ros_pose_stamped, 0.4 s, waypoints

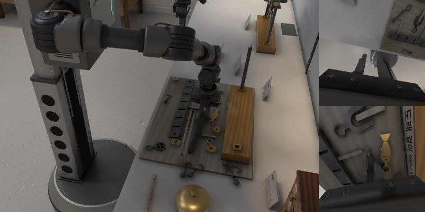R 537 -7 763, 0 0 -100, 99 -12 0, 14. L 374 331 981, 0 0 -100, -1 -100 0, 31. Base. Camera 578 -1038 1647, -17 75 -64, 97 23 1
right_pose: {position: {x: 0.5369, y: -0.0074, z: 0.7633}, orientation: {x: 0.748, y: 0.663, z: -0.002, w: 0.000}}
right_gripper: {position: 0.0137}
left_pose: {position: {x: 0.3738, y: 0.3311, z: 0.9810}, orientation: {x: 1.000, y: -0.003, z: 0.000, w: 0.000}}
left_gripper: {position: 0.0306}
base: {forward: 0.0000, left: 0.0000, turn_left: 0.000}

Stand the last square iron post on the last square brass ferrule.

right_pose: {position: {x: 0.5418, y: -0.0022, z: 0.7633}, orientation: {x: 0.746, y: 0.666, z: -0.002, w: 0.000}}
right_gripper: {position: 0.0000}
left_pose: {position: {x: 0.3738, y: 0.3310, z: 0.9810}, orientation: {x: 1.000, y: -0.004, z: -0.001, w: 0.000}}
left_gripper: {position: 0.0316}
base: {forward: 0.0001, left: 0.0000, turn_left: 0.000}
